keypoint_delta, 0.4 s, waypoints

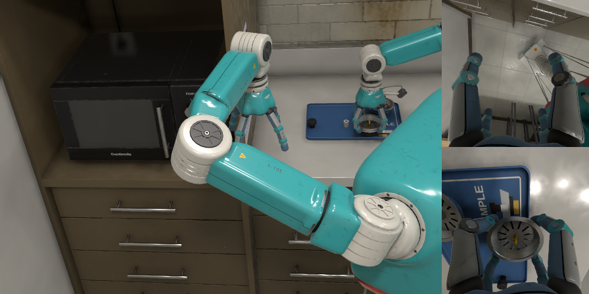R 347 1030 1546, 1 100 0, -82 1 -57, 70, tips 0 -44 123, 39 0 123, 0 40 123, -40 0 123. L 10 768 1139, 0 100 0, 65 0 76, 126, tips 0 73 123, 73 0 123, 0 -73 123, -73 0 123. Base. Camera 1073, -5 57 82, 100 9 0

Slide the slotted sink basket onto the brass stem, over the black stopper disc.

R500507500488500491512500507t500502500i495501499m500495499r505501500 L500500500 B500500500
